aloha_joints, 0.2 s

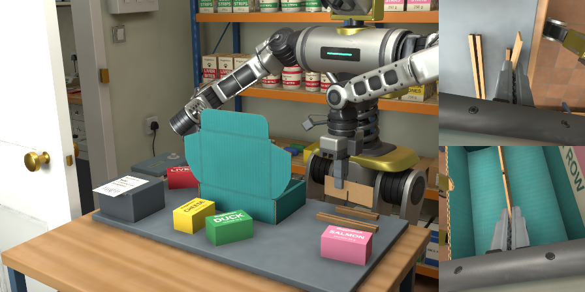R joints 38 46 -49 99 -83 72 -66, 405 -112 919, -11 70 -71, 99 16 0, 2. L joints 104 38 -120 134 -97 67 5, 288 127 950, 0 0 -100, -100 0 0, 2. Torso joints 470. Base. Camera 1268 749 1390, -66 -69 -29, -71 70 -4
[1.815, 0.664, -2.097, 2.346, -1.699, 1.170, 0.086, 0.02, 0.660, 0.799, -0.850, 1.720, -1.448, 1.262, -1.152, 0.02, 0.470, 0.000, 0.000, 0.000]

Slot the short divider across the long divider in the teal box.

[1.836, 0.503, -1.990, 2.264, -1.574, 1.200, -0.190, 0.00, 0.660, 0.799, -0.850, 1.721, -1.448, 1.262, -1.151, 0.00, 0.470, 0.000, 0.000, 0.000]
